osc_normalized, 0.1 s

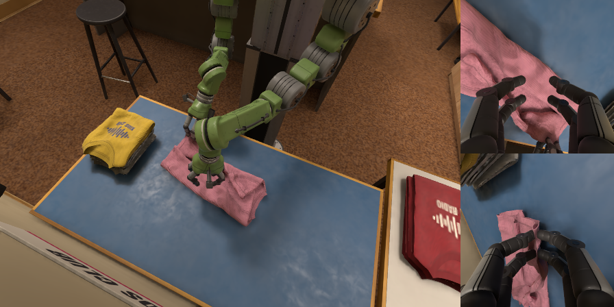R 411 -156 880, 50 -9 -86, -85 15 -51, 0, tips 18 -8 145, 18 7 144, -18 7 144, -18 -9 144. L 568 -21 910, 4 -9 -100, 46 -88 10, 37, tips 19 27 147, 18 -27 147, -18 -27 147, -18 26 147. Base. Camera 861 155 1615, -50 -17 -85, -41 91 6

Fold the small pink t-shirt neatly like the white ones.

[0.000, 0.000, 0.000, 0.000, 0.000, 0.000, 1.00, 0.000, 0.000, 0.000, 0.000, 0.000, 0.000, 0.000, 0.000, 0.000, 0.000, 0.000, 0.000, -0.011, -0.084, 0.003, -0.022, -0.005, -0.099, 0.41, 0.000, 0.000, 0.000, 0.000, 0.000, 0.000, 0.000, 0.000, 0.000, 0.000, 0.000, 0.000, 0.000, 0.000, 0.000]
